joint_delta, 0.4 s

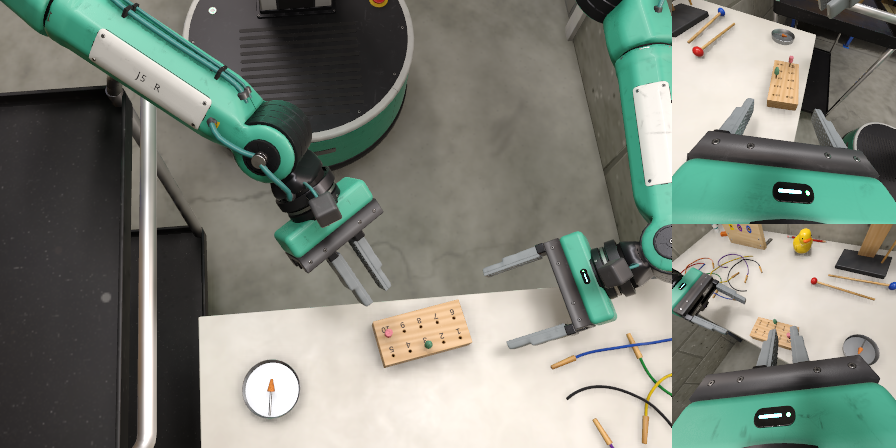R joints 109 13 -117 76 75 -26 -133, 808 62 141, 66 47 -58, 58 -81 1, 18. L joints 80 29 -77 35 139 -76 95, 828 238 63, 14 -86 -48, -99 -16 0, 86. Torso joints 461. Camera 991 1 912, -32 3 -95, 9 100 1

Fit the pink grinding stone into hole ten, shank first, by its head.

R499499500499501500499500 L520515509501493473514500
